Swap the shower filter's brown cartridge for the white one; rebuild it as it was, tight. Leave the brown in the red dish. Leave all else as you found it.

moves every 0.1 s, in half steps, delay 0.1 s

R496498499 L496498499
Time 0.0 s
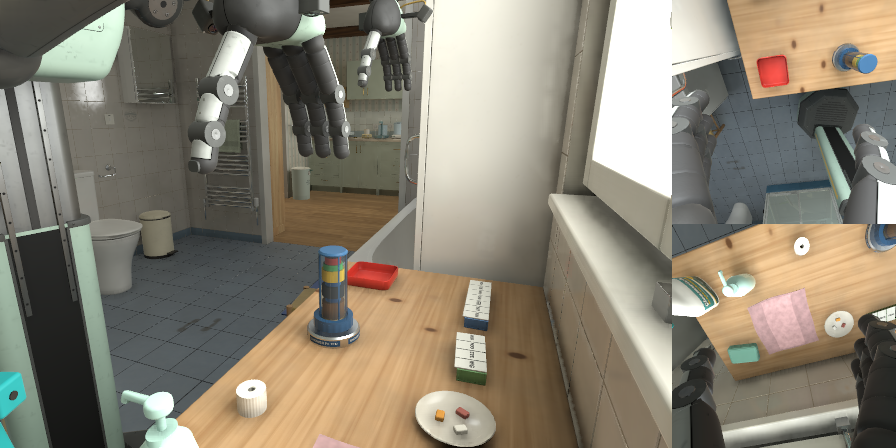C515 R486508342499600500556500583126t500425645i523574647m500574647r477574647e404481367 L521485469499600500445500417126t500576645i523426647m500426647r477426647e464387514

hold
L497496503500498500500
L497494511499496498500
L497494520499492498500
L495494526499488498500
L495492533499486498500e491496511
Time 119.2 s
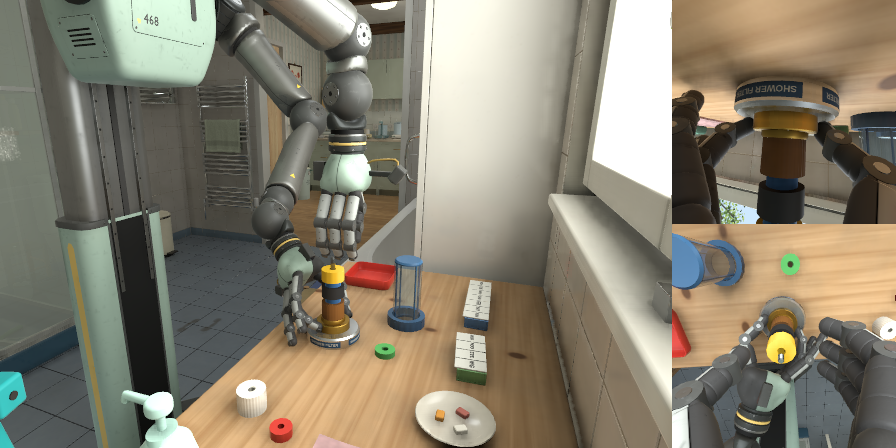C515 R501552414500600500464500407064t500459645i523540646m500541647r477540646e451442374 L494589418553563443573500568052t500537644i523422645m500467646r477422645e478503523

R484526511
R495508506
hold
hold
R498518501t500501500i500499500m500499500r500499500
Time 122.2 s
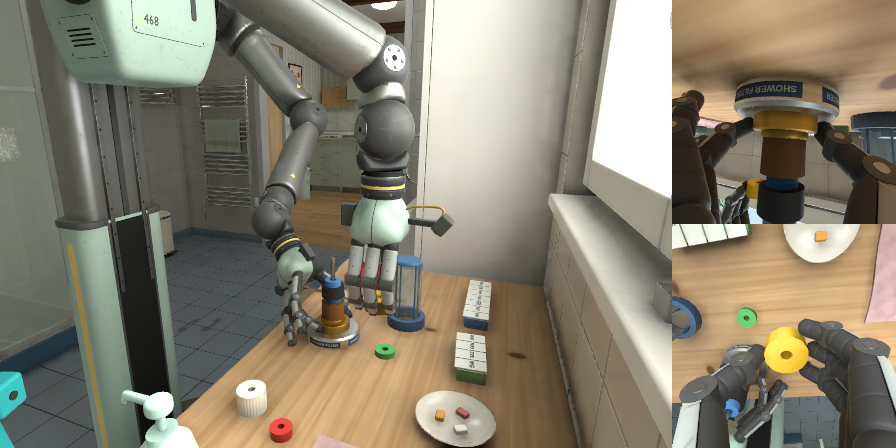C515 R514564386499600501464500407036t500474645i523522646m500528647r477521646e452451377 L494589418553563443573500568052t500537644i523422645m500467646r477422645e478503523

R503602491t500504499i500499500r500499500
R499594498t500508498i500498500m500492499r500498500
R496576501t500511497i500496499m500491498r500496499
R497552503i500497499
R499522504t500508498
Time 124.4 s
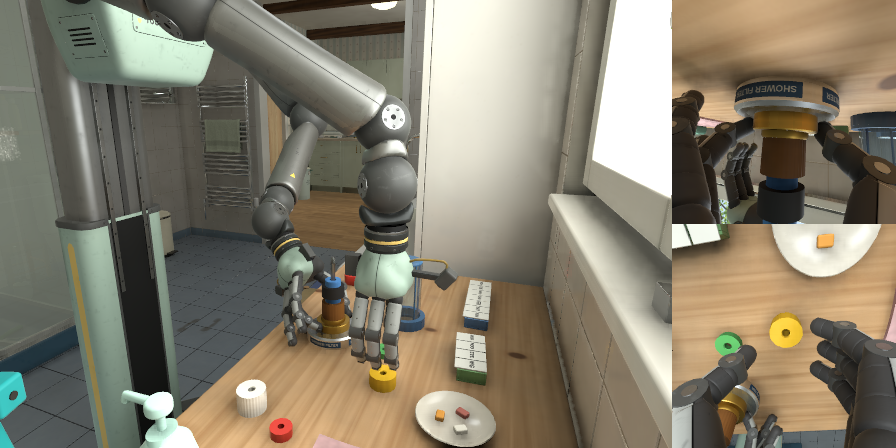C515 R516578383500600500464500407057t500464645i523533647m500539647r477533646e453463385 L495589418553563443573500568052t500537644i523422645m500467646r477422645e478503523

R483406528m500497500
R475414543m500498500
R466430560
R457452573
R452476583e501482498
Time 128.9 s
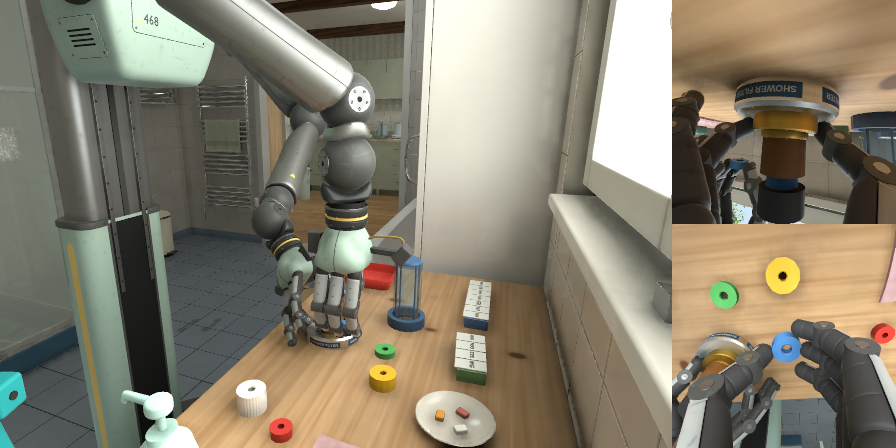C515 R502578388499600501464500407024t500481645i523516646m500522647r477517646e446459371 L494589418553563443573500568052t500537644i523422645m500467646r477422645e478503523

R499566502t500501500
R499546502t500504499i500499500m500495499
R498522501t500507498i500498499m500494498r500498499
hold
Rm500495499r500498500
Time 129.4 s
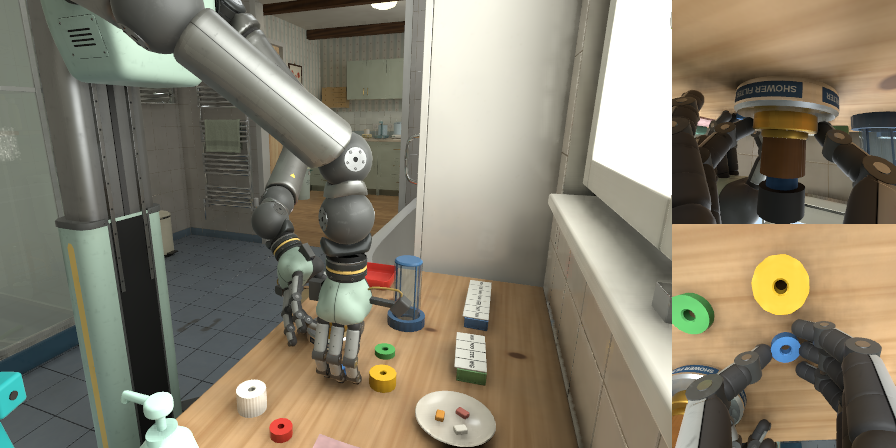C515 R502594388499600500464500407023t500480645i523516646m500521647r477517646e447470380 L494589418553563443573500568052t500537644i523422645m500467646r477422645e478503523

Rt500505499
Rt500504499m500496499
R498500501t500501500m500498500
R498502501t500499500m500500499r500501499
R498504501i500501500m500501500
Rt500499500i500502500r500502500
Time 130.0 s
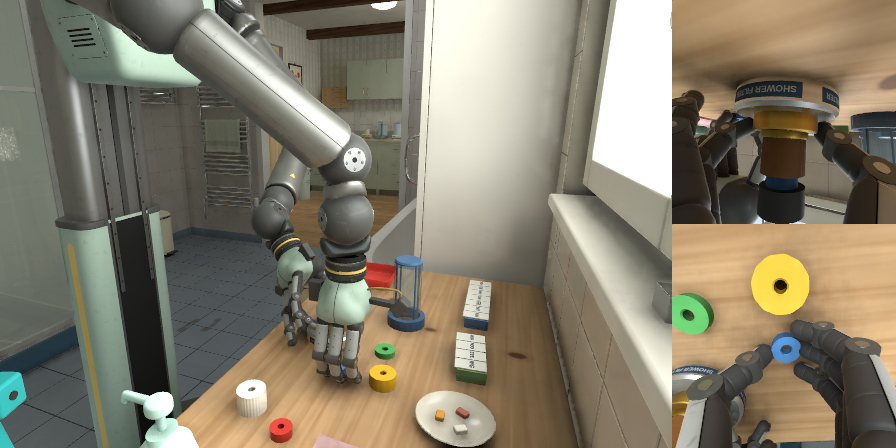C515 R502594388500600500464500407024t500481645i523515646m500522646r477516646e447470380 L494589418553563443573500568052t500537644i523422645m500467646r477422645e478503523

Rt500498500m500501500r500502500
R498500501t500496500i500503500m500503500r500504500
R498482501t500491500i500508500m500507500r500507500
R498454501t500486501i500512501m500512501r500511501
R501426502t500486500i500514501m500512500r500513501
R499410502t500487500i500514501m500512500r500514501
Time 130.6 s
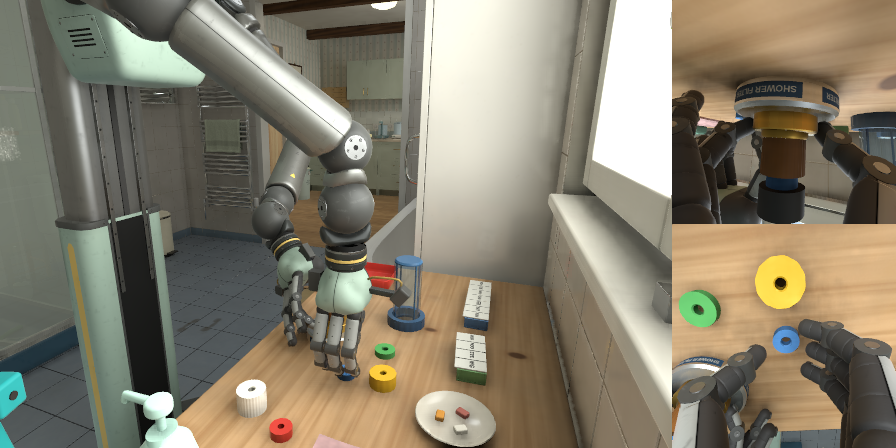C515 R502588388500600500464500407040t500472645i523524646m500530647r477525646e447467377 L494589418553563443573500568052t500537644i523422645m500467646r477422645e478503523

R497402505t500488500i500514500m500511500r500513500
R497404509t500492500i500510500m500507500
R496404520m500503500r500506500
R495408531m500499500
R490426549
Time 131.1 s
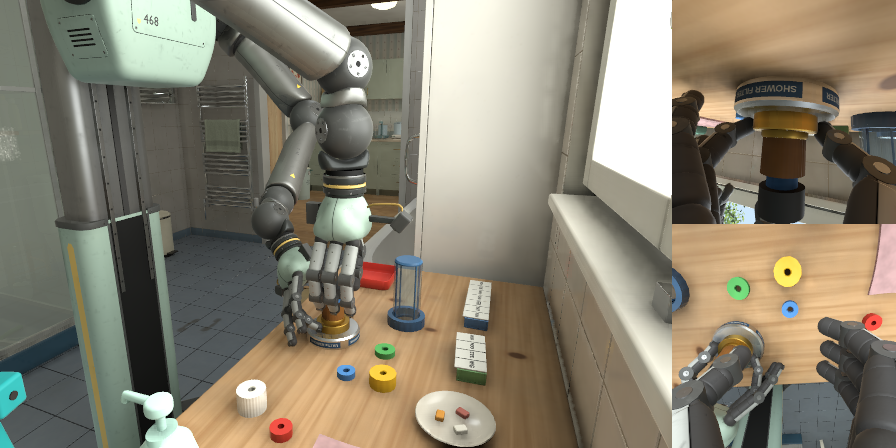C515 R502564390500600500464500407064t500460645i523539647m500542647r477539646e444451367 L494589418553563443573500568052t500537644i523422645m500467646r477422645e478503523

R485442569
R484466586e521484523
R482488593e529496535 Le501498496
R484520578
R489546560
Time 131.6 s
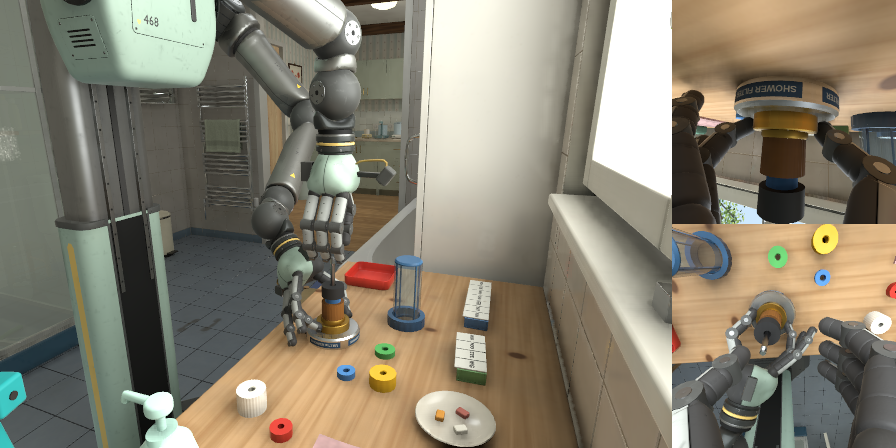C515 R498552411500600500464500407064t500459645i523540647m500540647r477540646e447444369 L494589418553563443573500568052t500537644i523422645m500467646r477422645e479503523

R491558534
R497552511
R496534501
R498512501
hold
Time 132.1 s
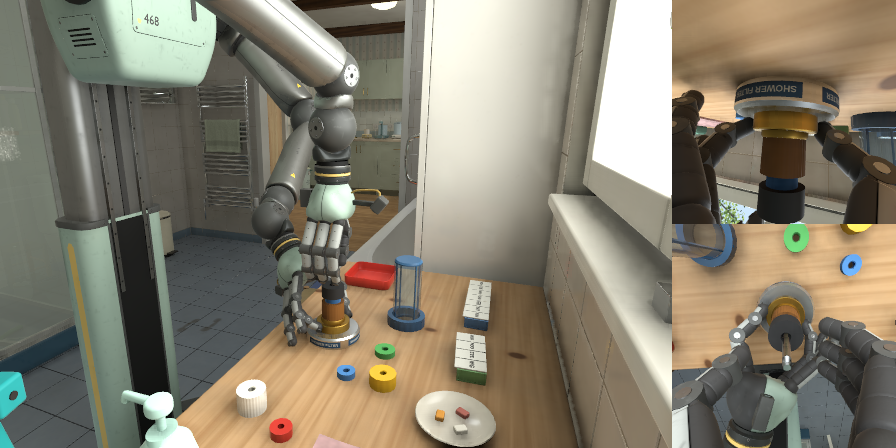C515 R497564417499600500464500407064t500459645i523540647m500540647r477540646e451452375 L494589418553563443573500568052t500537644i523422645m500467646r477422645e479502523

hold
R500518500t500501500i500499500m500499500r500499500
R500536500t500505500i500495500m500495500r500496500
R498540501t500508500i500492500m500492500r500492500
R498532501t500511500i500489500m500489500r500489500
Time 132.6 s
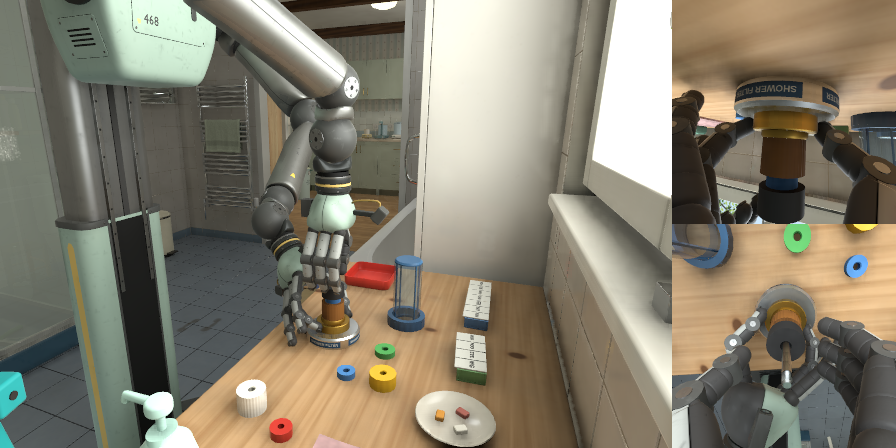C515 R497569417499600500464500407060t500461645i523538647m500538647r477538646e451455376 L494589418553563443573500568052t500537644i523422645m500467646r477422645e479502523

R499518502t500512500i500488500m500488500r500488500
Rt500505500i500497500m500497500r500497500
Rt500505499i500497500m500497500r500498500
Rt500510497i500496499m500495499r500496499
Rt500517495i500490498m500490498r500490498
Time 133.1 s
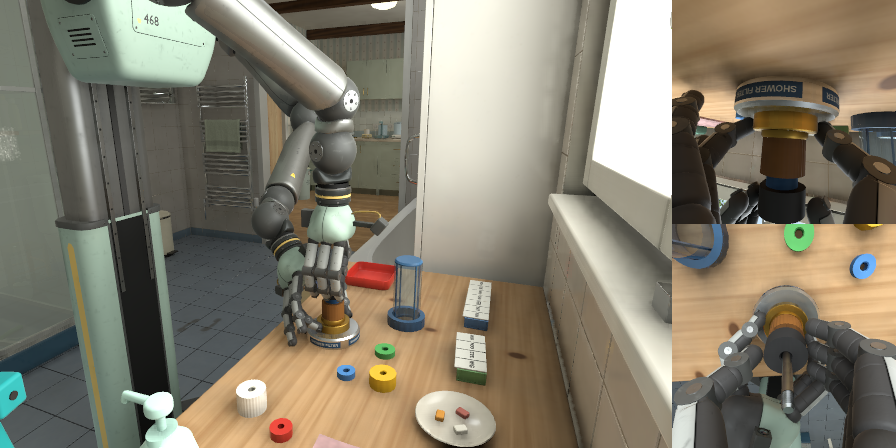C515 R497573417500600500464500407040t500471645i523528647m500529647r477529646e451458378 L495589418553563443573500568052t500537644i523422645m500467646r477422645e479502523

Rt500516495m500490498
Rt500514496i500492498m500488497r500492498
R498496499i500495499m500485496r500495499
R498484499m500484497r500496500
R498466499t500512497i500498500m500483496
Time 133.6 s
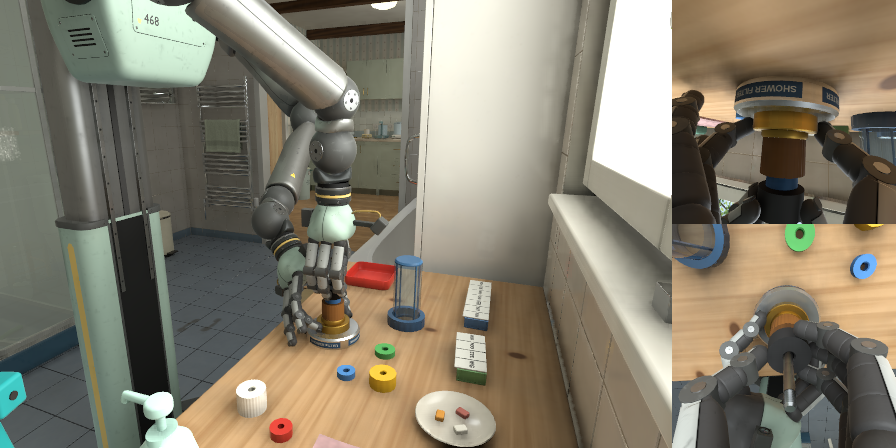C515 R497573417500600500464500407034t500477643i523517644m500530647r477518644e451458378 L494589418553563443573500568052t500537644i523422645m500467646r477422645e479502523

R498446499
R498432499t500511497m500485496
R498426501t500509497i500501500m500488497r500501500
R501430496t500506499i500502501m500489498r500502501
R503440470t500504499i500503501m500490498r500503501
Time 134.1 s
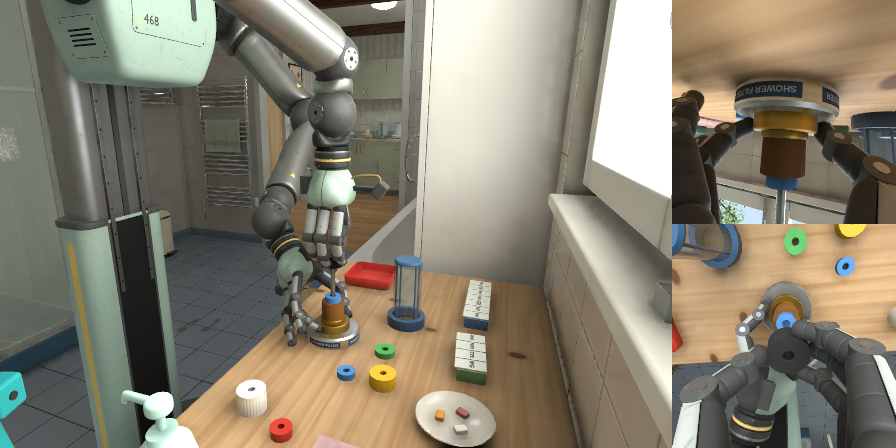C515 R497557417500600500464500407035t500477644i523516644m500529647r477517645e450449374 L494589418553563443573500568052t500537644i523422645m500467646r477422645e479502523

R509452441t500503499i500503501m500491498r500504501
R513472417t500503500i500503501
R516490399t500502500
R518504392t500504499m500490498
R518514392t500506498
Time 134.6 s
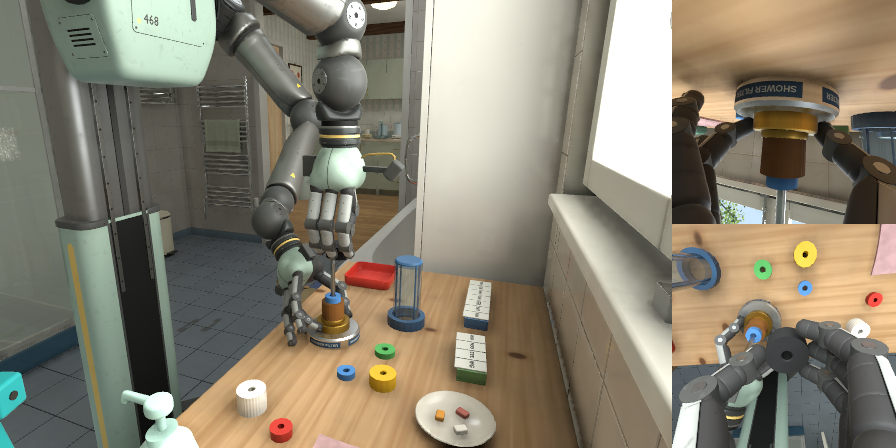C515 R500549397500600500464500407036t500475645i523520646m500529647r477521646e445442365 L494589418553563443573500568052t500537644i523422645m500467646r477422645e479502523

R516530399i500499500r500499500
R515544410
R512564421
R511582438
R506596458
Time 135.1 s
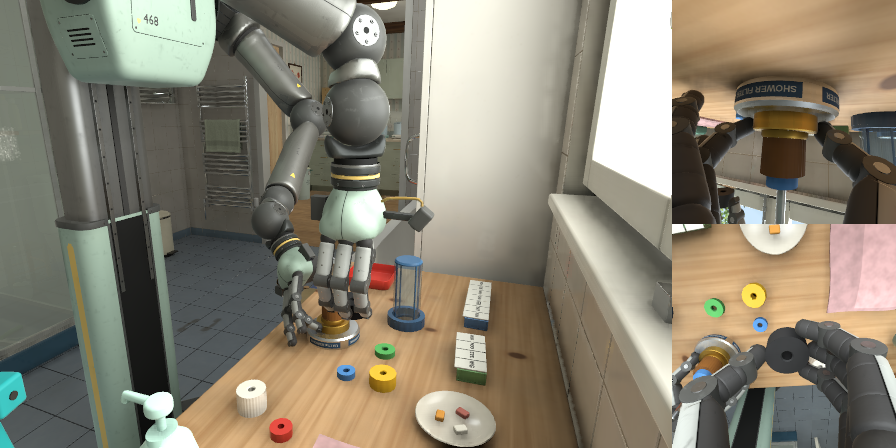C515 R505561371499600501464500407035t500475645i523519646m500529647r477520646e442447364 L494589418553563443573500568052t500537644i523422645m500467646r477422645e479502523

R503600476
R500602492
R498596501
R499574502t500505499i500501500r500501500
R499550502
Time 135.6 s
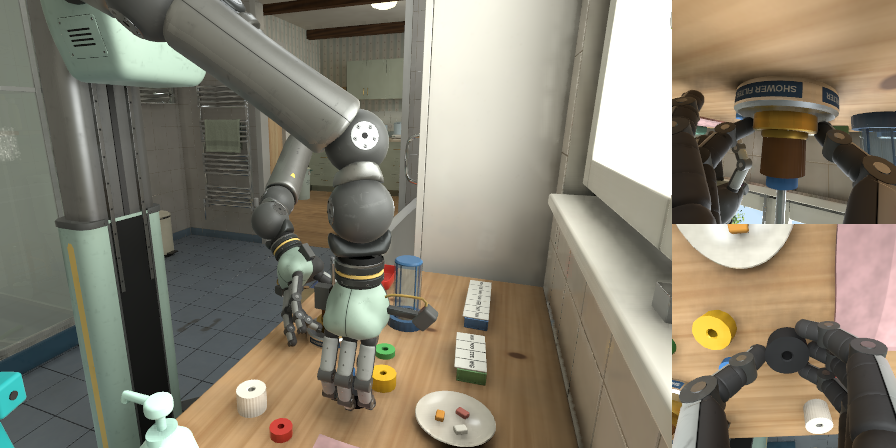C515 R506586366499600501464500407035t500475645i523519646m500529647r477520646e447467377 L494589418553563443573500568052t500537644i523422645m500467646r477422645e479502523

R499522502
hold
hold
hold
R496500501t500503499m500495499
Rt500501500m500500501
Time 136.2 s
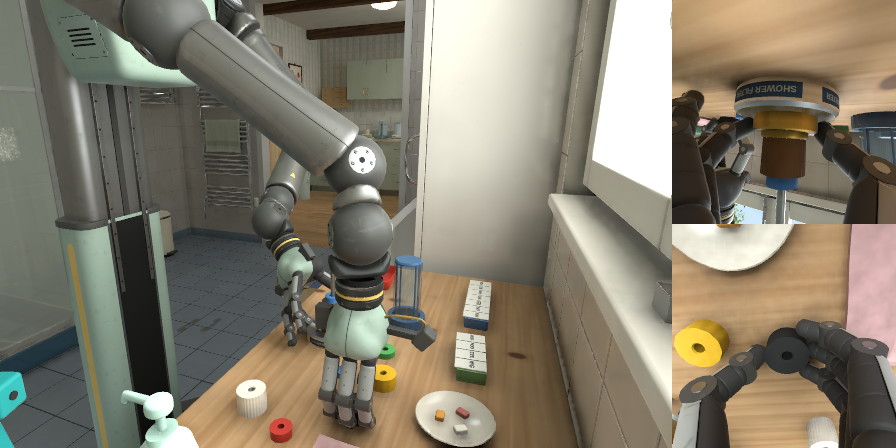C515 R506593366500600500464500407035t500475645i523520646m500528647r477521646e448474384 L494589418553563443573500568052t500537644i523422645m500467646r477422645e479502523

Rt500499500i500501500m500501500r500501500
Rt500499500m500501500
Rt500498500i500502500m500501499r500502500
R496494501t500498500i500502500r500502500
R496468501t500495500i500506500m500505500r500506500
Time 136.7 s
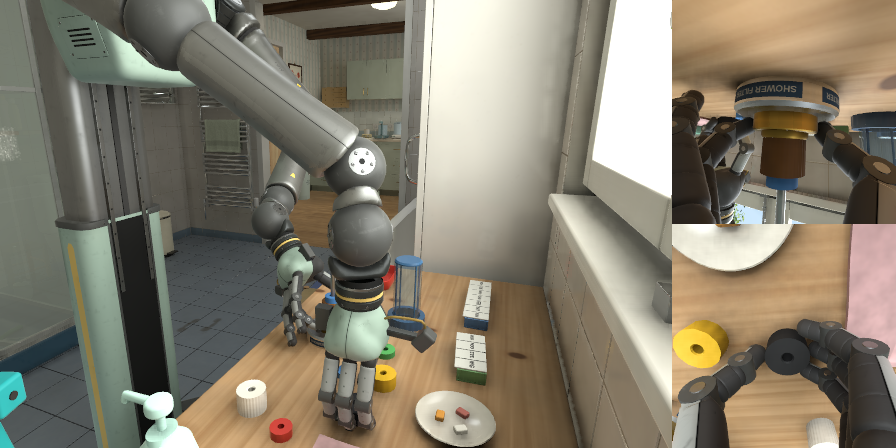C515 R506593366500600500464500407039t500474645i523521646m500530647r477522646e448474385 L494589418553563443573500568052t500537644i523422645m500467646r477422645e479502523

R497436503t500492500i500511500m500507500r500510500
R497410505t500491500i500512501m500507500r500511501
R496396507m500504500
R494394516m500501500
R492398529m500499500r500502500
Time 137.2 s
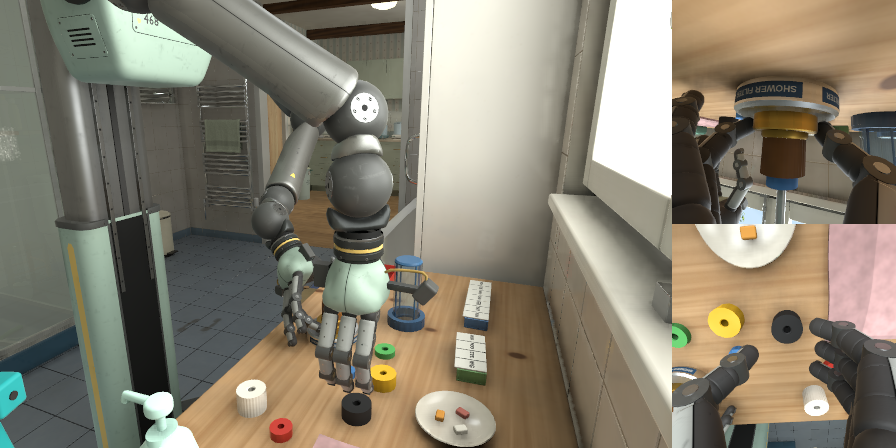C515 R506576367500600500464500407053t500466645i523533647m500537647r477532647e445459370 L494589418553563443573500568052t500537644i523422645m500467646r477422645e479502523

R490406551i500501500m500498500
R488422570r500501500
R483444591
R482464601
R480484606
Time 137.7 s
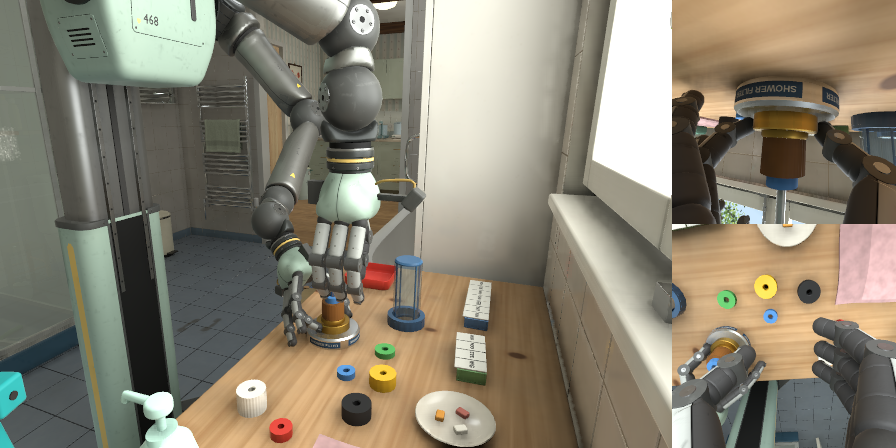C515 R503553382500600500464500407054t500464645i523534647m500536647r477534647e441444362 L494589418553563443573500568052t500537644i523422645m500467646r477422645e479502523

R480494608
R480500608
R481506604
R484536578
R490566551
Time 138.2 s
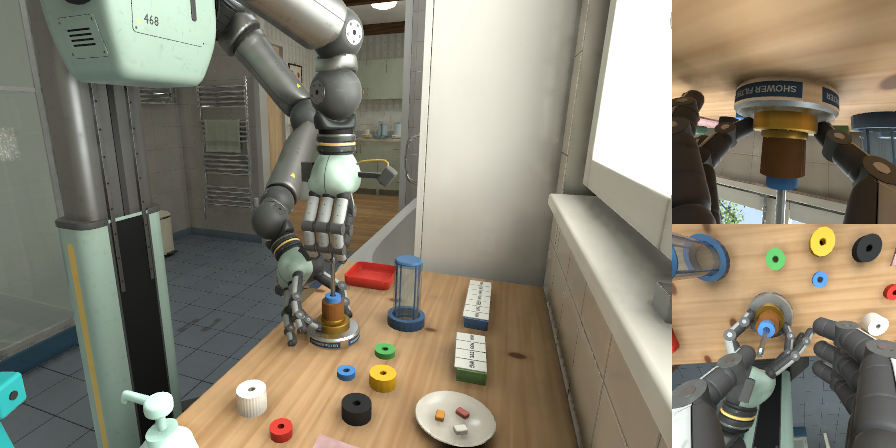C515 R498552410500600500464500407054t500464645i523534647m500536647r477534647e447446369 L494589418553563443573500568052t500537644i523422645m500467646r477422645e479502523

R495574525
R498562507e509532524
R498536501
hold
hold
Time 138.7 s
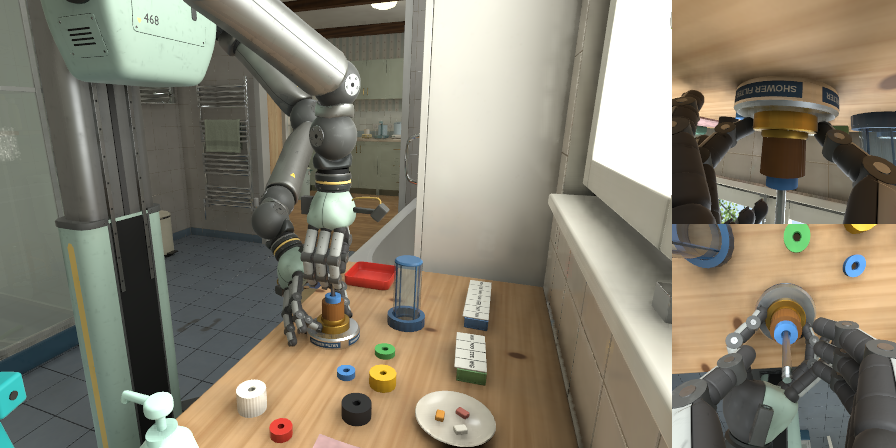C515 R497568417499600500464500407054t500464645i523534647m500536647r477534647e451455376 L495589418553563443573500568052t500537644i523422645m500467646r477422645e479502523

hold
R500518500t500502500i500498500m500498500r500498500
R498536501t500505500i500494500m500494500r500495500
R496542501t500509500i500491500m500491500r500491500
R498534501t500511500i500489500m500489500r500489500
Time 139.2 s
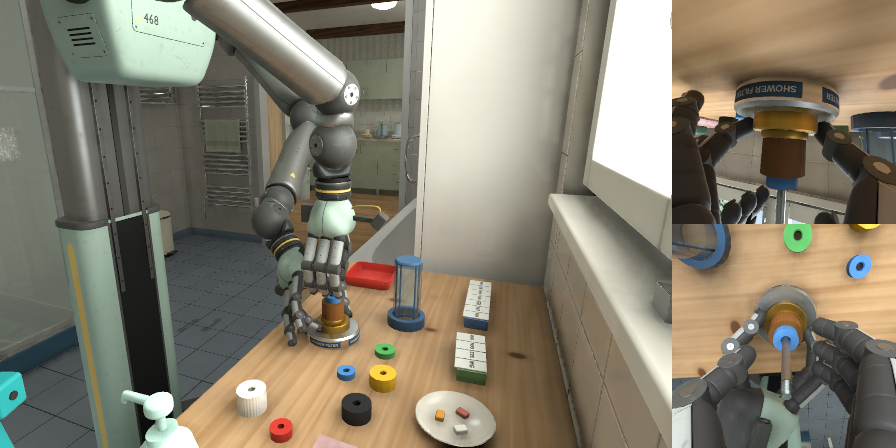C515 R497572417499600500464500407051t500465645i523533647m500534647r477533647e451458377 L495589418553563443573500568052t500537644i523422645m500467646r477422645e479502523

R498520499t500512500i500488500m500488500r500488500
Rt500502500i500498500m500498500r500499500
Rt500506499i500496499m500496499r500497499
Rt500507498i500496499m500495499r500496499
Rt500508498i500494499m500494499
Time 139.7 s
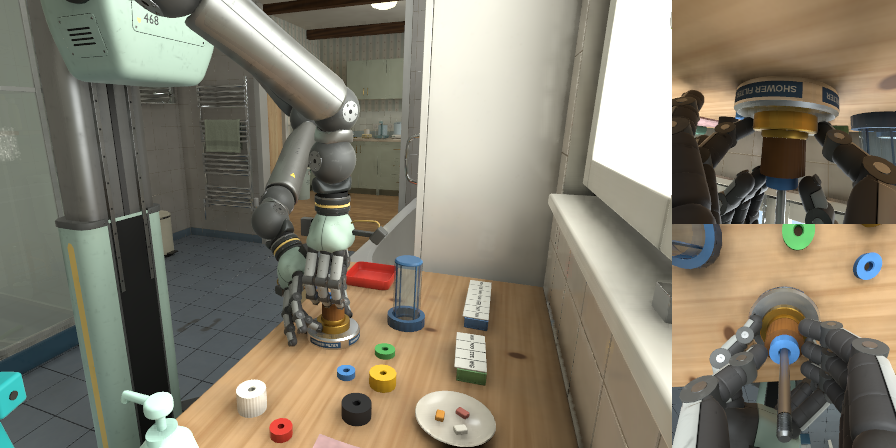C515 R497577417500600500464500407031t500475645i523522647m500524647r477523647e451460379 L495589418553563443573500568052t500537644i523422645m500467646r477422645e479502523

R501496502t500507498m500494499r500495499
Rt500506498i500496499m500493498r500496499
R498496501t500507498i500497499m500492498r500496499
Rt500507498i500497499
R498494501t500508498m500491498r500497500
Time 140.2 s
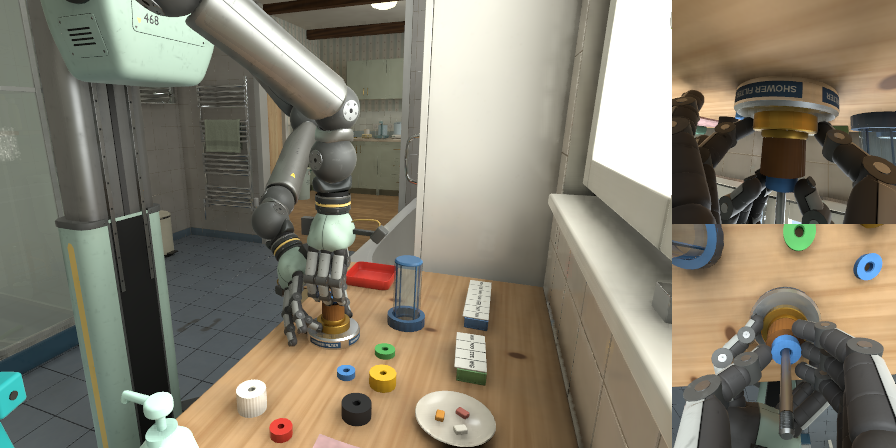C515 R497576417500600500464500407024t500481644i523516645m500522647r477517645e451460379 L495589418553563443573500568052t500537644i523422645m500467646r477422645e479502523

R498478501t500509497i500497499m500490497
R498460501t500509497m500489497r500497499
R498440499t500510496i500497499m500487496
R498428499t500509497i500498500
R500420500m500488497r500499500
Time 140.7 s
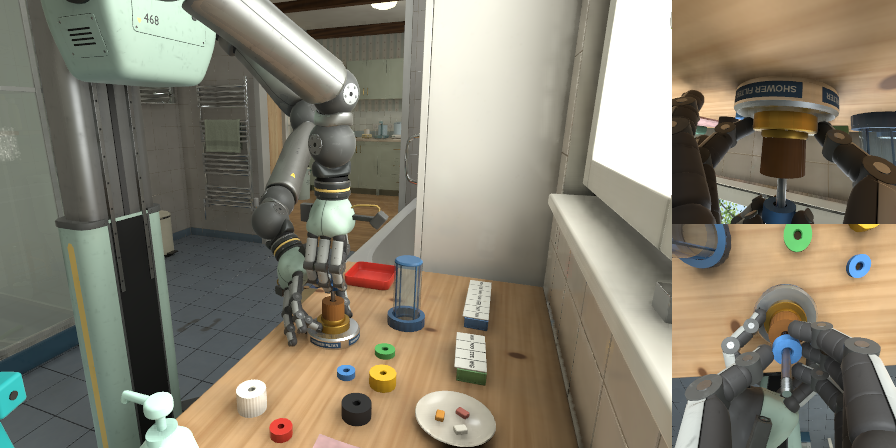C515 R497568417500600500464500407023t500482643i523512644m500523647r477513645e450455376 L495589418553563443573500568052t500537644i523422645m500467646r477422645e479502523

R499422496t500508498
R496436474
R492452446t500506498i500501500m500490497r500501500
R489474422t500504499i500501501r500501501
R488494403t500502500i500503501m500491498r500503501
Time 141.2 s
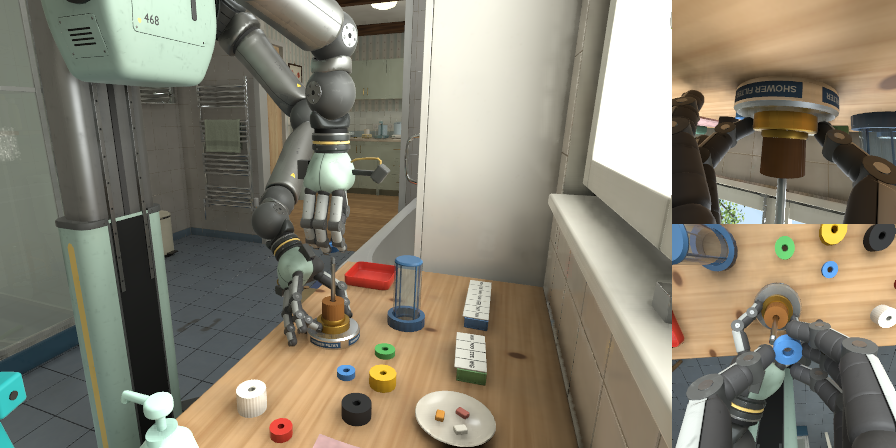C515 R496550411500600500464500407022t500483644i523511645m500523647r477512644e447444368 L495589418553563443573500568052t500537644i523422645m500467646r477422645e479502523

R488510397t500501500m500492498
R488520403t500501500i500503501r500503501
R490536409t500501500m500493499
R490552419t500501500i500502501r500502501
R491570436t500501500m500495499
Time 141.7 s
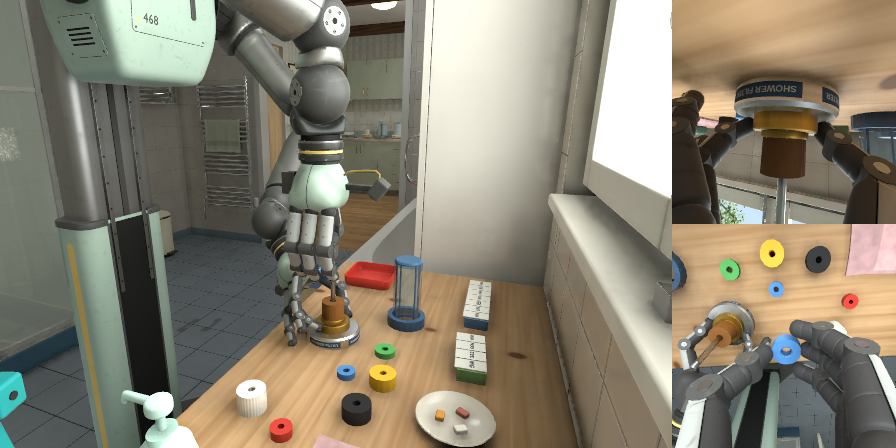C515 R493554384500600501464500407024t500480645i523515646m500522647r477515646e436444357 L494589418553563443573500568052t500537644i523422645m500467646r477422645e479502523

R493584450
R494594466t500501499i500501500r500501500
R496598480
R498596494
R500586500
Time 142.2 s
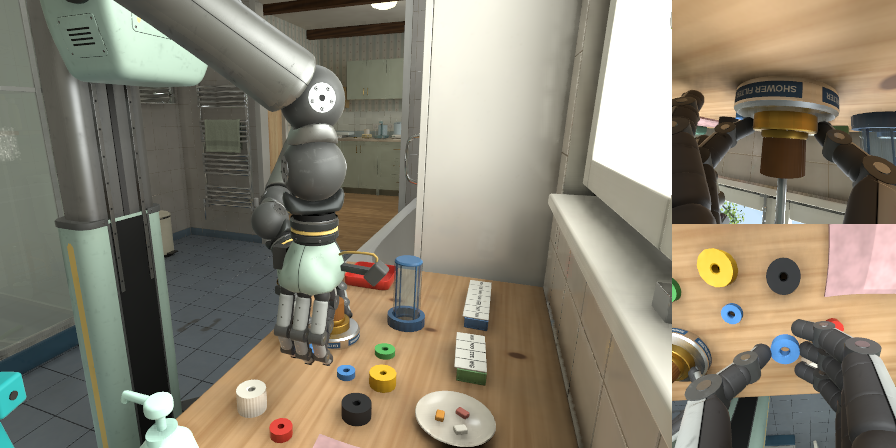C515 R492575372499600501464500407025t500479645i523516646m500521648r477517646e436457360 L494589418553563443573500568052t500537644i523422645m500467646r477422645e479502523

R499566502t500505499i500499500r500499500
R499544502t500507498i500498499m500494498r500498499
R499520502t500508498
Rt500506498
hold
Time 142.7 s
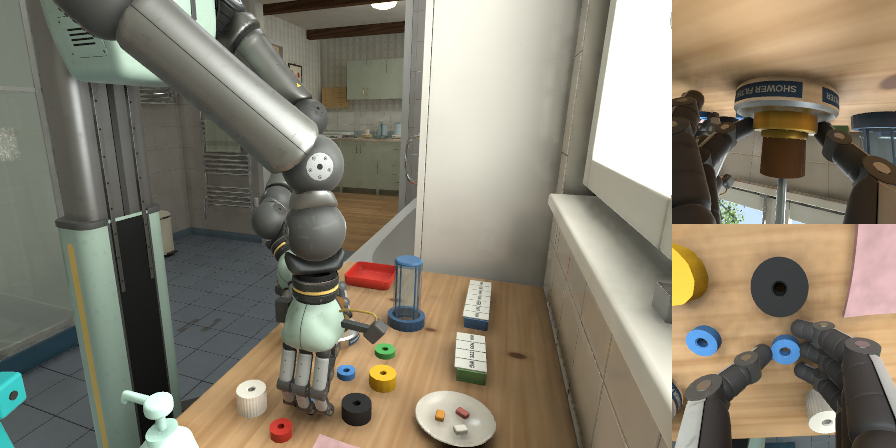C515 R492594371499600500464500407023t500480645i523515646m500521647r477516646e439468368 L494589418553563443573500568052t500537644i523422645m500467646r477422645e479502523

Rt500504499
Rt500503499m500495499
R497502503t500501500m500498500
R497504503t500499500m500501500
Ri500501500r500501500
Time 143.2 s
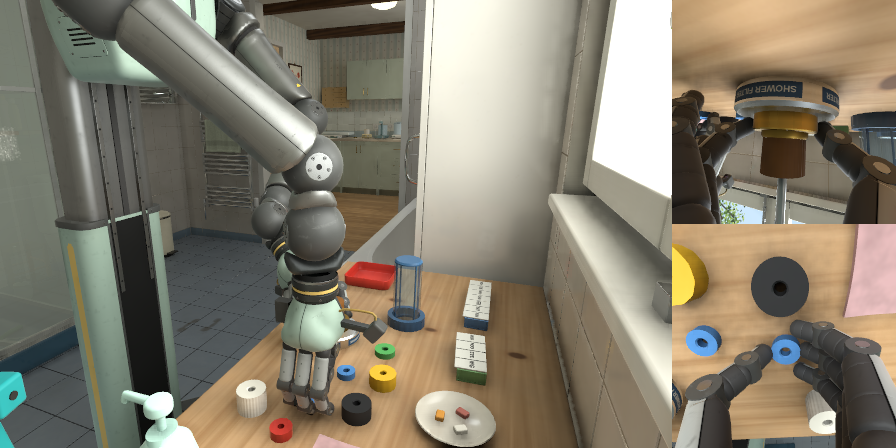C515 R492594371500600500464500407024t500480645i523514645m500521647r477515645e439469368 L494589418553563443573500568052t500537644i523422645m500467646r477422645e479502523

Rt500499500i500502500m500501500r500502500
Rt500498500m500502500
R497498503t500496500i500504500m500504501r500504500
R497472503t500491501i500509501m500508501r500508501
R499440502t500487500i500513501m500512500r500512501
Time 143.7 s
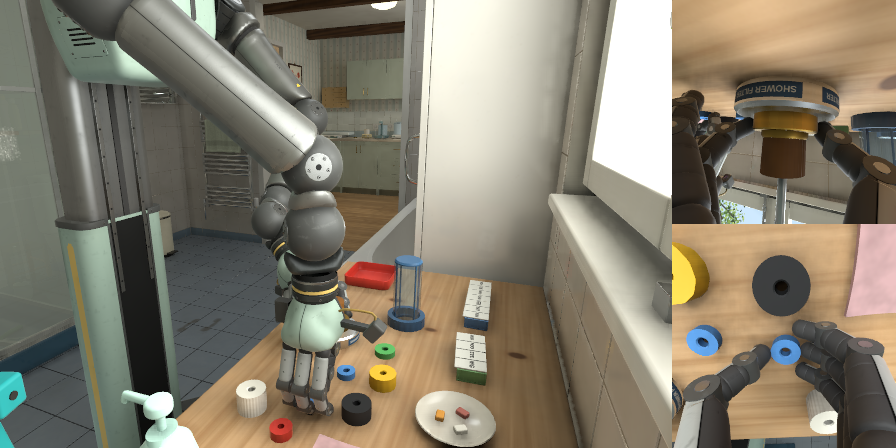C515 R492593372500600500464500407028t500478645i523517645m500524647r477518645e439469367 L494589418553563443573500568052t500537644i523422645m500467646r477422645e479502523

R501410502t500487500i500514501m500511500r500514501
R497396505t500488500i500514501m500511500r500514501
R500390515t500489500i500513500m500510500r500513500
R502394527m500506500
R504406547m500502500
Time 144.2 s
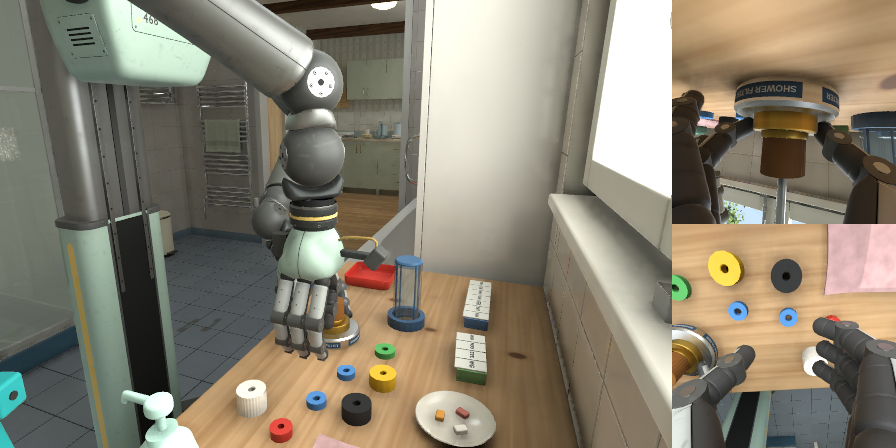C515 R492568373500600500464500407059t500462645i523536647m500539647r477536647e434453358 L494589418553563443573500568052t500537644i523422645m500467646r477422645e479502523

R505418567e519456507
R507442588
R509464602
R511482607
R512494609
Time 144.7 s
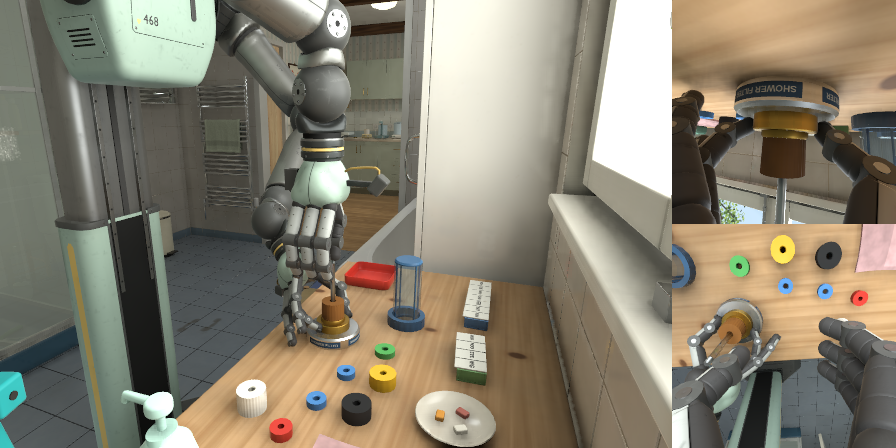C515 R495552395500600500464500407064t500459645i523540646m500540647r477540646e439444359 L494589418553563443573500568052t500537644i523422645m500467646r477422645e479503523

R511506607
R510520597
R504554563
R500584529
R497584505
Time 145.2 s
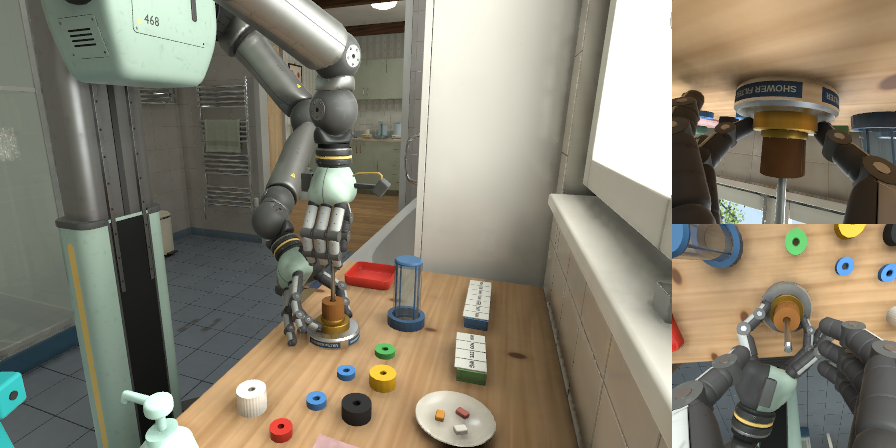C515 R497560418499600500464500407064t500459645i523540646m500540647r477540646e450450374 L494589418553563443573500568052t500537644i523422645m500467646r477422645e479503523

R498566501
R500534500
R498512501
hold
hold
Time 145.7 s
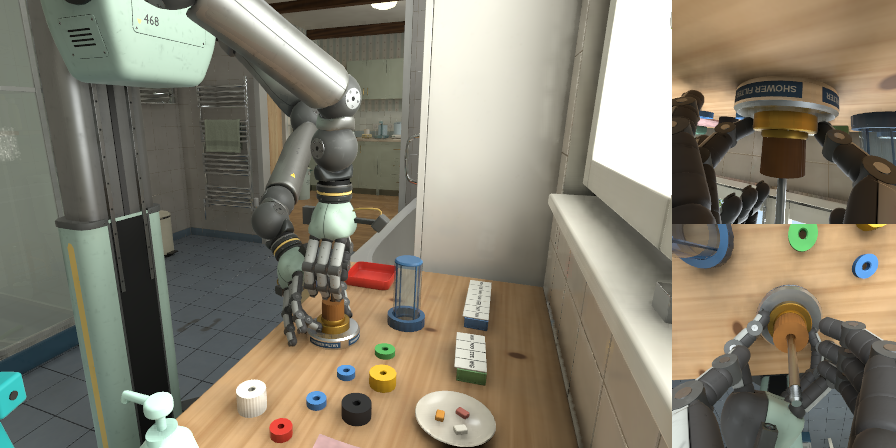C515 R497572418500600500464500407064t500459645i523540646m500540647r477540646e451458378 L495589418553563443573500568052t500537644i523422645m500467646r477422645e479503523

hold
hold
R498516501t500504500i500497500m500496500r500497500
R499534498t500507500i500493500m500493500r500493500
R498540499t500510500i500490500m500490500r500490500
R500532500t500512500i500488500m500489500r500488500
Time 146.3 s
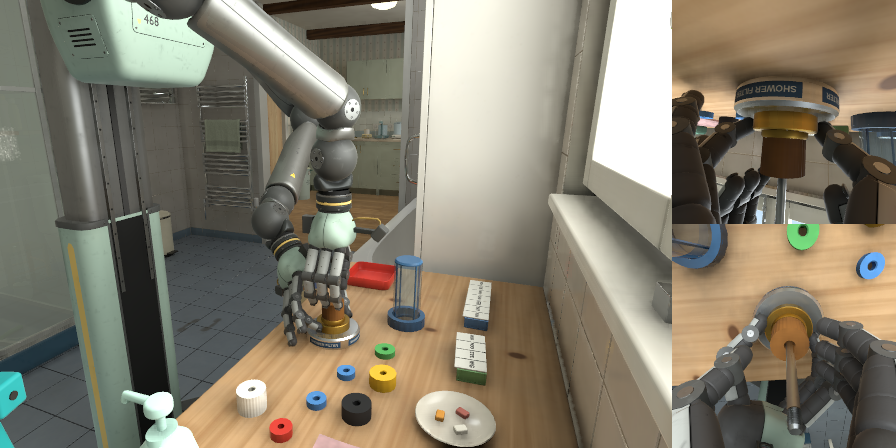C515 R497577418499600500464500407056t500462645i523536647m500536647r477536646e451461379 L494589418553563443573500568052t500537644i523422645m500467646r477422645e479503523

R497520503t500512500i500488500m500488500r500488500
R499504502t500512500i500488500m500500499r500488500
Ri500493500m500498499r500493500
Rt500507498i500499499m500493498r500499499
Rt500517492i500494497m500485497r500494497
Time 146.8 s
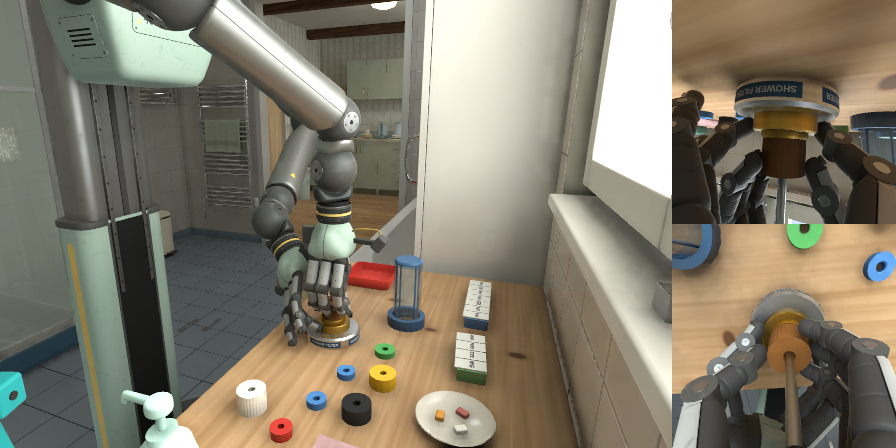C515 R497581418500600500464500407038t500476645i523521647m500532647r477521646e451464381 L495589418553563443573500568052t500537644i523422645m500467646r477422645e479503523

Rt500529485i500487495m500477494r500487495
Rt500530483i500486495m500476493r500486495
Rt500531483i500486495m500470491r500486495
Ri500490497m500468491r500488496
Rt500530484m500468490
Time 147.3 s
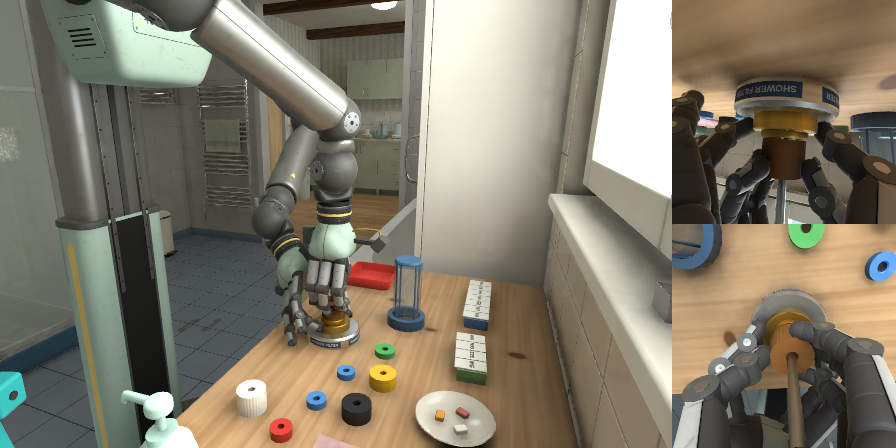C515 R497581418500600500464500407033t500481643i523513643m500532647r477515644e451464381 L495589418553563443573500568052t500537644i523422645m500467646r477422645e479503523

R498494501
R498488501r500488496
R498478501
R500468500
R500454500
R498436501
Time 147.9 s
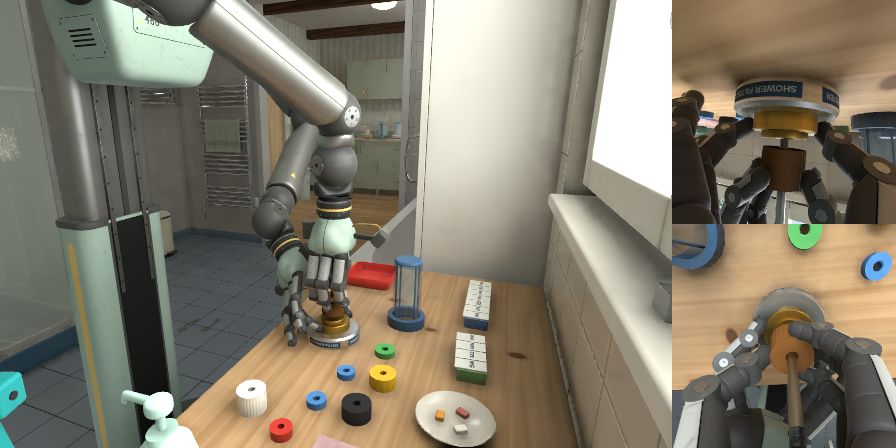C515 R497578418500600500464500407033t500481643i523513644m500532647r477515644e451462380 L494589418553563443573500568052t500537644i523422645m500467646r477422645e479503523

R498416501
R498404501
R498402501
R499404504501504502500
R507422525502518506500t500529485m500467489e514462512
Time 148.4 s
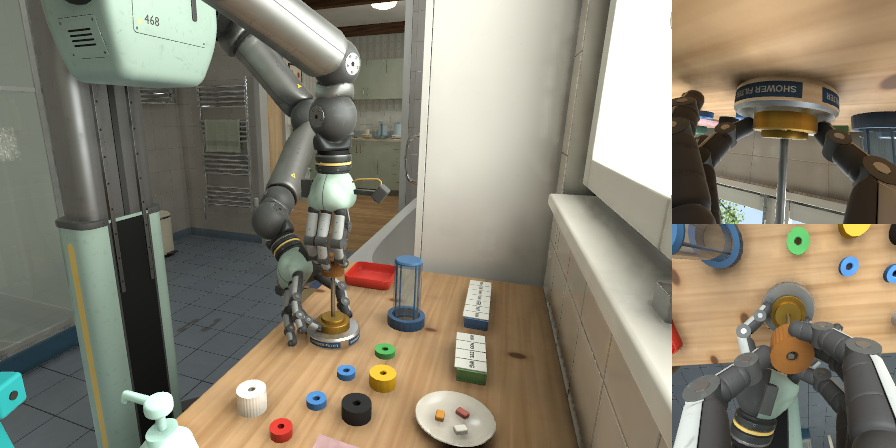C515 R497560418500600500464500407033t500481643i523513644m500532647r477515644e450450373 L495589418553563443573500568052t500537644i523422645m500467646r477422645e479503523

R517446549503536510500e532466543
R525474570506552513500e539484561
R533492582510562514500
R532502585512566513500
R529502583514566512500
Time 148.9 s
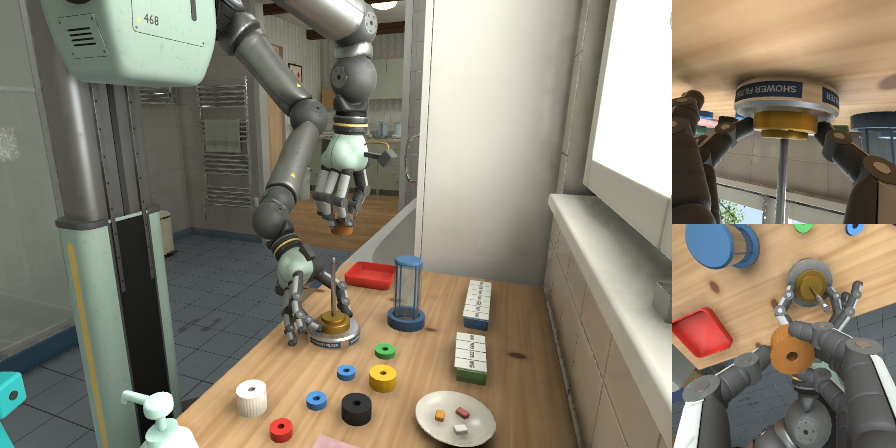C515 R502545429494600505437500422033t500481643i523513644m500532647r477515644e456444383 L495589418553563443573500568052t500537644i523422645m500467646r477422645e479502523

R529500583516566510500
R529502583517566507500
R527508584518568503500
R527516582517568501500
R526530580519564501500
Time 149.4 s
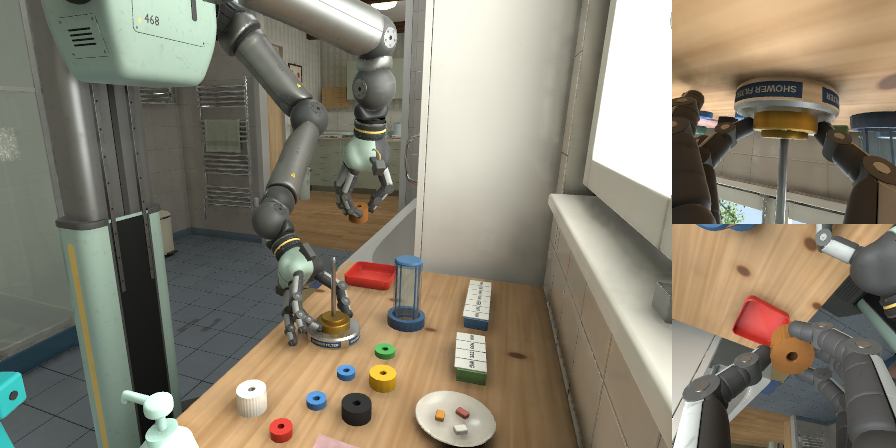C515 R511546453493597524403500474033t500481643i523513644m500532647r477515644e460455394 L495589418553563443573500568052t500537644i523422645m500467646r477422645e479502523

R525548578518560499500t500528486r500487494
R519568563513550496500
R514582546510538497500
R508588527505524496500
R502592514503514497500
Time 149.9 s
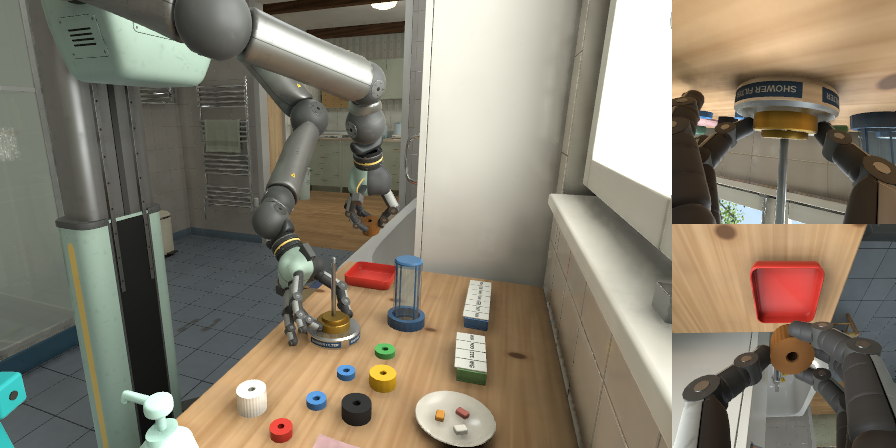C515 R518561474511592538405499530033t500481643i523513644m500532647r477515644e457471401 L495589418553563443573500568052t500537644i523422645m500467646r477422645e479502523

R499574504
R498550501
R498524499
hold
hold
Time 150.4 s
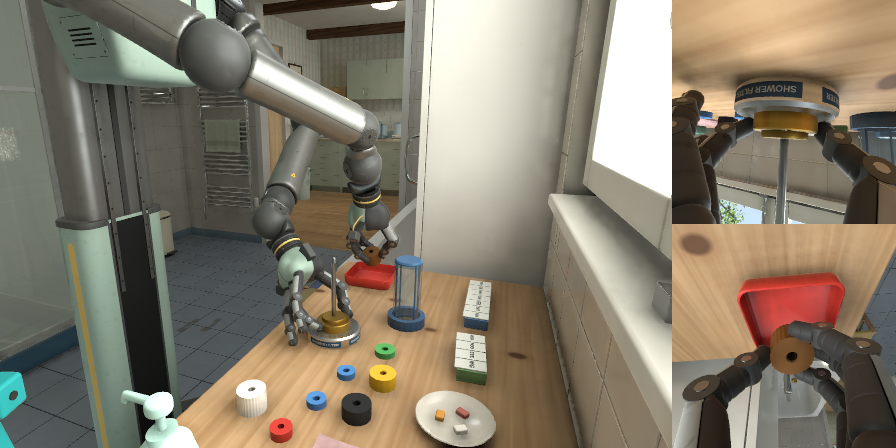C515 R519579476514591538407499536033t500481643i523513644m500532647r477515644e454480409 L495589418553563443573500568052t500537644i523422645m500467646r477422645e479502523

hold
R493516498
R491536498
R491538498
R496530499
